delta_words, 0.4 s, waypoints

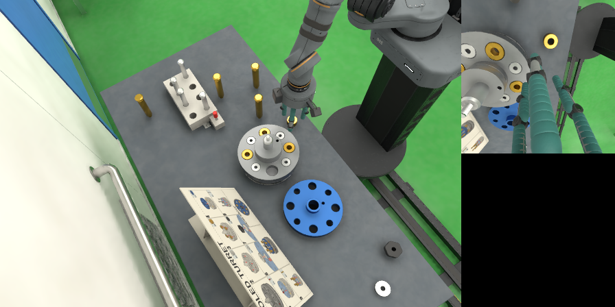R 100 993 583, -3 100 1, 27 0 96, 58. Base. Camera 1122, -10 90 42, 99 11 0

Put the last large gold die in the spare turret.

R right 9 down 65 away 55 ccw 5 tipright 1
